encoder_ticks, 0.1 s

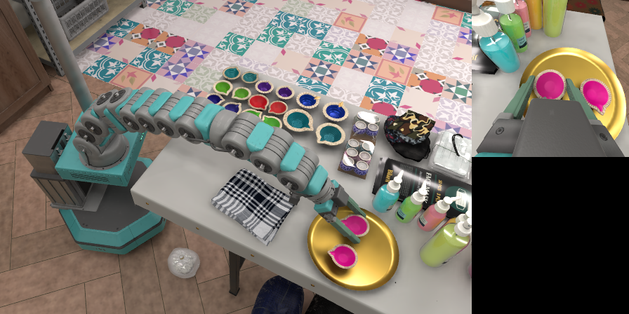R joints 13 19 6 5 2 17 -11, 890 -315 23, 73 -20 -65, -26 -96 0, 62. Torso joints 208. Camera 642 -753 856, -8 59 -80, 99 14 0
2200,2265,2114,2107,2076,2247,1919,62,208

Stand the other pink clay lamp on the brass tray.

2200,2265,2114,2108,2076,2247,1919,77,208
